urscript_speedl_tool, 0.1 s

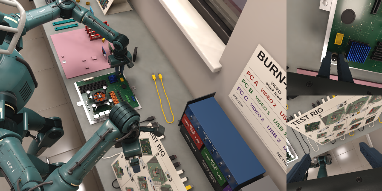R 54 807 383, 17 98 4, 22 0 -98, 110. L -3 1140 984, 0 100 0, -91 0 -42, 15. Base. Camera 1170, 9 80 59, 99 -11 0

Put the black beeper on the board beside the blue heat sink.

speedl(in_tool([0.000, 0.000, 0.000, 0.00, 0.00, 0.00]), a=5) # right
rq_move(0) # right
speedl(in_tool([0.000, 0.000, 0.000, 0.00, 0.00, 0.00]), a=5) # left
rq_move(196) # left
set_base([0.000, 0.000, 0.00])
